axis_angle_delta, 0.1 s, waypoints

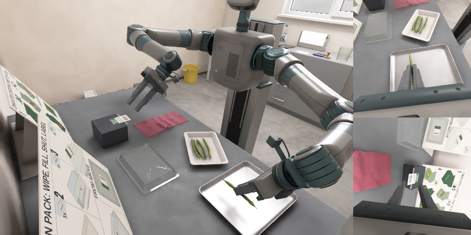R 689 4 123, 77 1 -64, 64 1 77, 45. L 602 534 49, 0 -58 -82, -100 -1 0, 8. Base. Camera 1045 778 567, -52 -68 -51, -81 59 4

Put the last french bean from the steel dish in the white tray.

right position: 0.0 0.0 0.0
left position: -3.2 -6.4 3.0; rotation: 0.00 0.00 -1.00 10.3; gripper: 0.6
base: 0.0 0.0 0.0
